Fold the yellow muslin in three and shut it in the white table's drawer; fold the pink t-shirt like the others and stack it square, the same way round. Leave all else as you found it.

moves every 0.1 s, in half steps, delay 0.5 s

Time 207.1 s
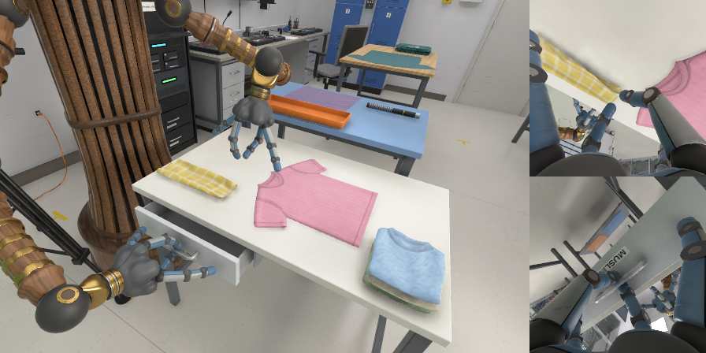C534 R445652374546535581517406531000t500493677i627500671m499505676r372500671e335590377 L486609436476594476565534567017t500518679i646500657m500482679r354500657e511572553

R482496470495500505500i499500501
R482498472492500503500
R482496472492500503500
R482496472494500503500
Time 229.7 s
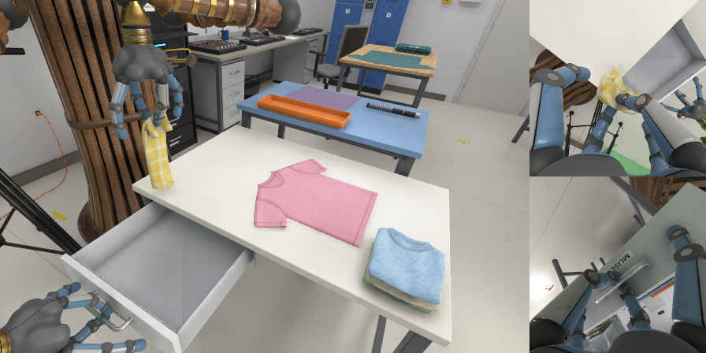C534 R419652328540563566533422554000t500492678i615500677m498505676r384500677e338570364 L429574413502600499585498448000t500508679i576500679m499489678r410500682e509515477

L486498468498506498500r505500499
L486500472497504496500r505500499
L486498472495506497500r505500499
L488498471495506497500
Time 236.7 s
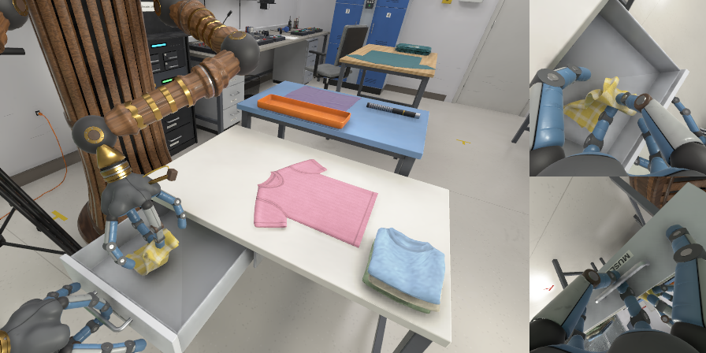C534 R419652327540563566533422554000t500492678i615500677m498505675r384500677e338569363 L439633364539589478574455449000t500508679i576500679m499489678r425500679e482537449

hold
hold
L500500502
L504502499
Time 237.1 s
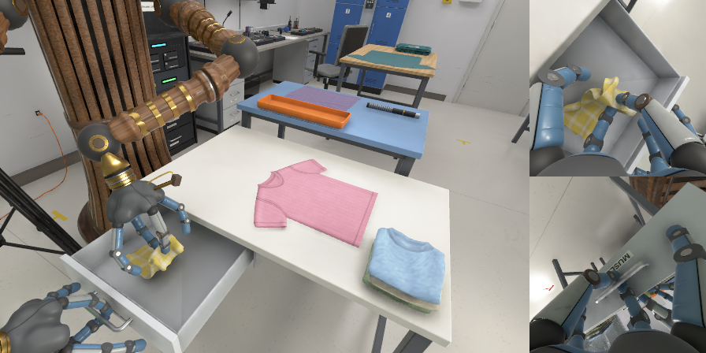C534 R419652327540563566533422554000t500492678i615500677m498505675r384500677e338569363 L442636362541588477574453452000t500508679i576500679m499489678r425500679e481539449

L508508499498500498500
L510512497
L511514494
L513516494498498498500
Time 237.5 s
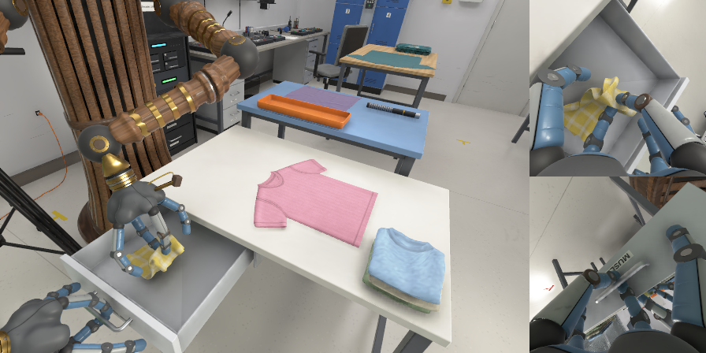C534 R419652327540563567533422554000t500492678i615500677m498505675r384500677e338569363 L442637362541588477575453454000t500508679i576500679m499489678r425500679e482540449

L515520494
L515522494498498498500
L517522494496498499500
L515520494496498499500e494510499
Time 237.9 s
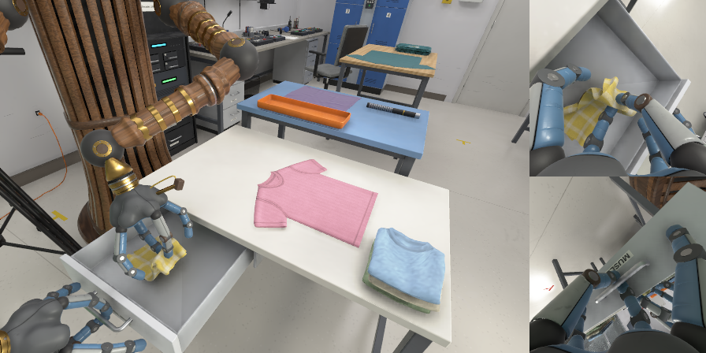C534 R419652327540563566533422554000t500492678i615500677m498505675r384500677e338569363 L444639361542588476575452454000t500508679i576500679m499489678r425500679e481541449

L515518494497498496500
L515518492
L515520492498500500500
L517520494501500504500
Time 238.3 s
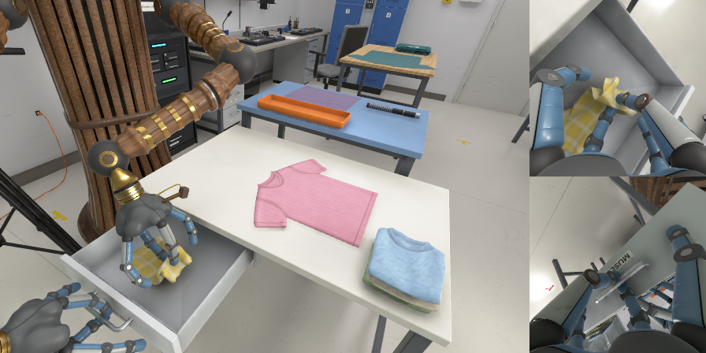C534 R419652327540563566533422554000t500492678i615500677m498505675r384500677e338569363 L447644359543587476575451456000t500508679i576500679m499489678r425500679e480544450

L519520493503500506500
L517518492501500506500
L513514494501500506500
L508512497503500506500
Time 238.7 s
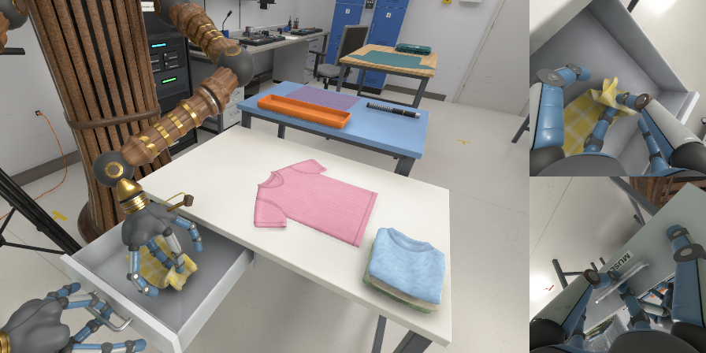C534 R419652327540563566533422554000t500492678i615500677m498505675r384500677e338569363 L451649357545586475574449457000t500508679i576500679m499489678r425500679e479546449

L504508499506500511500
L502504502508502517500
L502502502511500521500
L502502502511500523500
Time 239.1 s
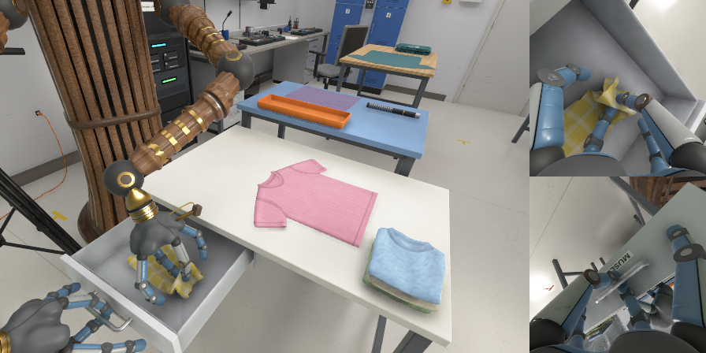C534 R419652327540563566533422554000t500492678i615500677m498505675r384500677e338569363 L454654355541588477577452457000t500508679i576500679m499489678r425500679e479549450

L502500502511500521500
L500500502511500521500e493506495
L498502502511500521500
L500502502511500519500
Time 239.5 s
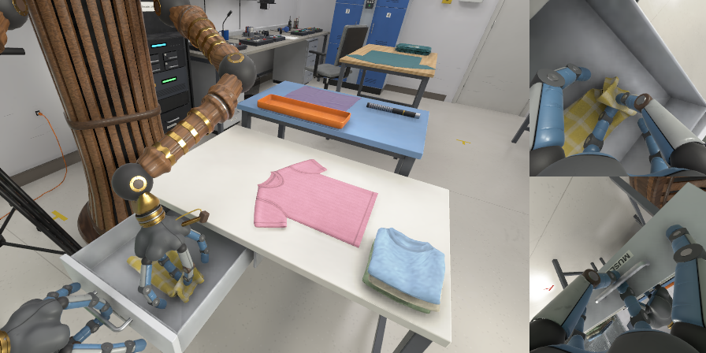C534 R419652327540563566533422554000t500492678i615500677m498505675r384500677e338569363 L455656355532593482581463454000t500508679i576500679m499489678r425500679e480550451

L501502504510500517500
L501500504508500513500
L500500502506500511500
L500500502505500509500
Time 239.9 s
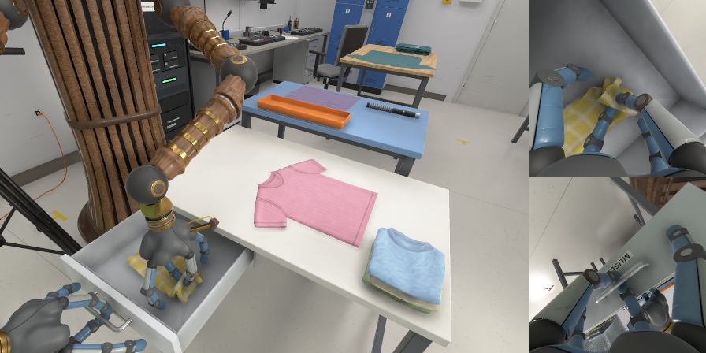C534 R419652327540563566533422554000t500492678i615500677m498505675r384500677e338569363 L455657355517598490585481451000t500508679i576500679m499489678r425500679e481552453

L501500504503500508500
hold
hold
hold
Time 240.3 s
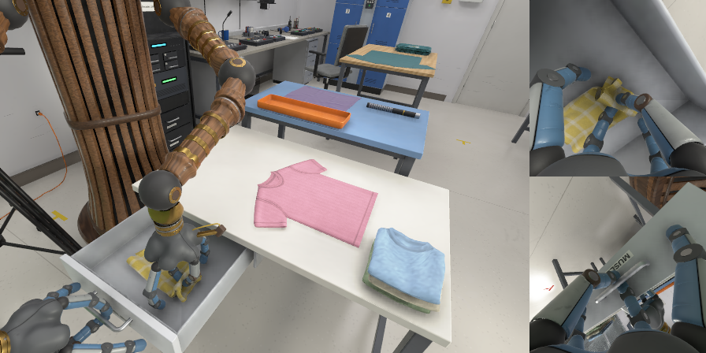C534 R419652327540563566533422554000t500492678i615500677m498505675r384500677e338569363 L454658355505600497587494451000t500508679i576500679m499489678r425500679e480554452

hold
L498500502
L498500502502500500500
L498502502
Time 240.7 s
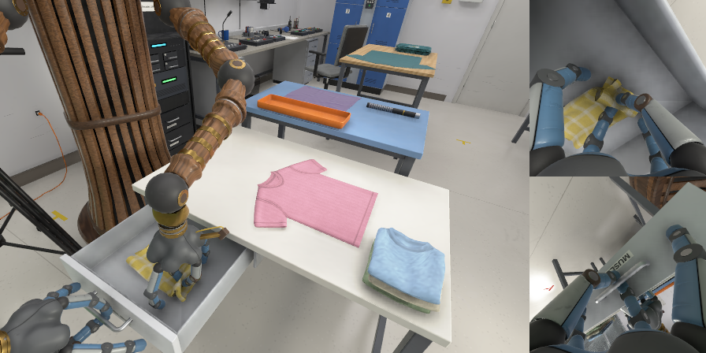C534 R419652327540563566533422554000t500492678i615500677m498505675r384500677e338569363 L454658355500600499587499450000t500508679i576500679m499489678r425500679e479555452

hold
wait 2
Lt500512503
hold
Lt500512503
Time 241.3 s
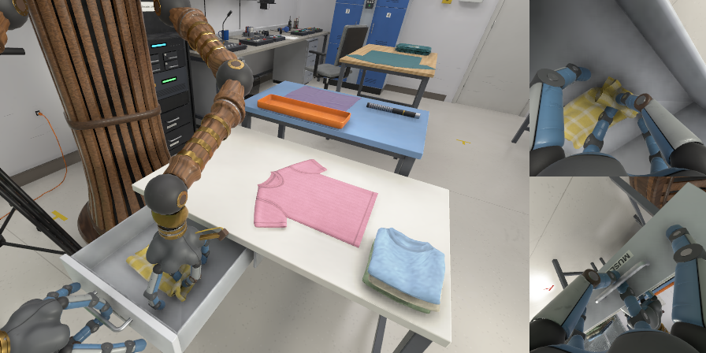C534 R419652327540563567532422554000t500492678i615500677m498505675r384500677e338569363 L454659355500600500587500450000t500508679i576500679m499489678r425500679e478555452

Lt500512502
Lt500512501
Lt500512500
Lt500510499
L501502504t500509498
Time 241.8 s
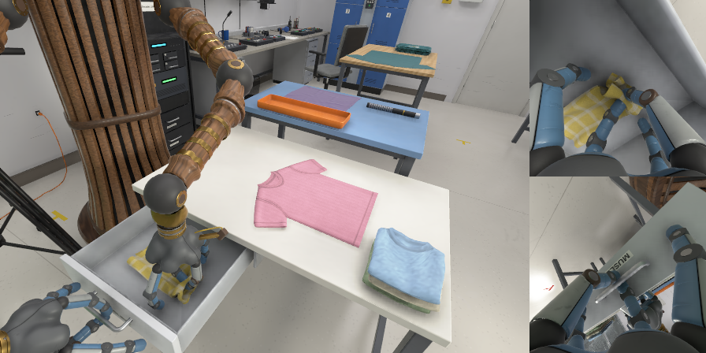C534 R419652328540563566532422554000t500492678i615500677m498505675r384500677e338569363 L454658355501600500587499450000t500522683i576500679m500512662r425500679e478555452

Lt500509498
Lt500508497
Lt500511498
Lt500513499
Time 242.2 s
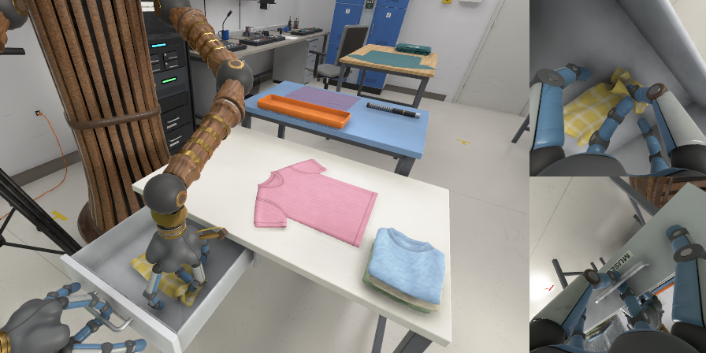C534 R419652328540563567533422554000t500492678i615500677m498505675r384500677e338569364 L454658355501600500587499450000t500533682i576500679m500523652r425500679e478555452

Lt500515500
L500498502
L500500502
L500502502
